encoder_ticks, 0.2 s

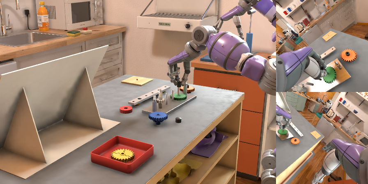R joints 156 17 -80 126 -87 99 -71, 353 38 215, 0 0 -100, 100 0 0, 96, tips 15 -12 123, 21 106 124, 4 106 125, -13 107 122. L joints 64 73 -14 112 76 -76 11, 502 343 80, 0 -1 -100, -96 29 -1, 8, tips 16 -33 124, 24 -54 126, 6 -57 125, -10 -41 59. Torso joints 353. Base. Camera 208 1703 489, 31 -90 -31, -95 -32 -1
3818,2236,1142,3481,1059,3180,1245,96,15,-12,123,21,106,124,4,106,125,-13,107,122,2774,2878,1883,3327,2918,1186,2169,8,16,-33,124,24,-54,126,6,-57,125,-10,-41,59,353,0,0,2048

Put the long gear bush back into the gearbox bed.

3818,2236,1142,3481,1059,3180,1246,96,15,-12,123,21,106,124,4,106,125,-13,107,122,2768,2880,1885,3327,2920,1190,2168,0,17,-40,123,23,-51,125,6,-54,124,-10,-41,60,353,0,0,2048
